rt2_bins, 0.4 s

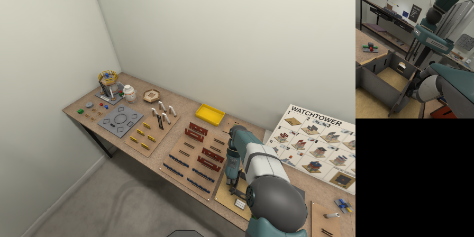R 198 456 28, 18 -17 -97, -50 -86 6, 0, tips 15 41 124, 24 55 125, 7 54 125. Base. Head 91 50. Camera -61 250 732, -1 64 -77, 100 1 0

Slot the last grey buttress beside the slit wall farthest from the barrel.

0 129 128 126 128 128 128 255 129 132 126 128 126 127 128 126 127 128 128 128 128 128
